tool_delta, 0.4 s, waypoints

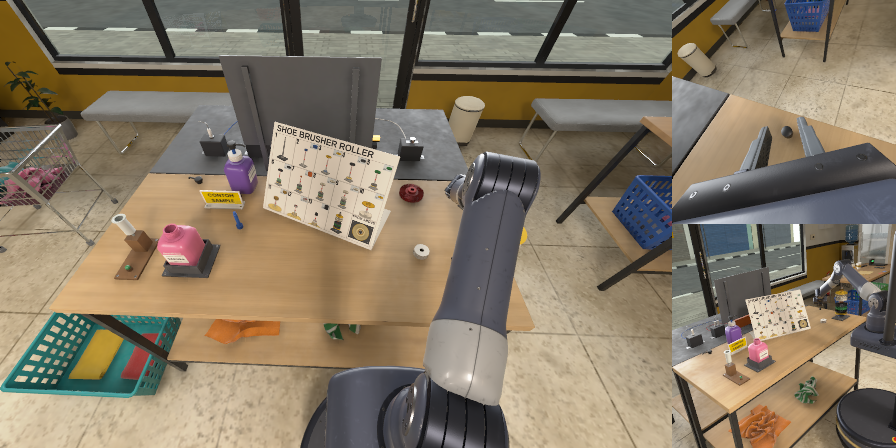R 492 684 672, 62 67 40, 55 -1 -84, 39. Base. Head 2 50. Camera 733, 0 76 65, 100 0 0

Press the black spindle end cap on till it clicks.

R485500529500500500500 B500500500
